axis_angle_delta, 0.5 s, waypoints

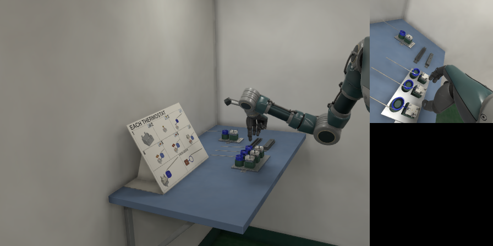R 435 -480 140, 3 -6 -100, -32 -94 5, 55, tips 15 11 124, 23 82 125, 7 82 125, -10 40 63, -21 38 57. Base. Camera 405 1097 642, 20 -94 -27, -98 -20 -5

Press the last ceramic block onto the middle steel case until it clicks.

position: 0.8 7.8 2.7; rotation: -0.25 0.68 -0.69 0.8; gripper: 5.6; thumb: 0.0 0.0 0.0; index: 0.0 0.0 0.0; middle: -0.1 0.0 0.0; ring: 0.0 0.0 0.3; little: 0.0 0.0 0.2
base: 0.0 0.0 0.0
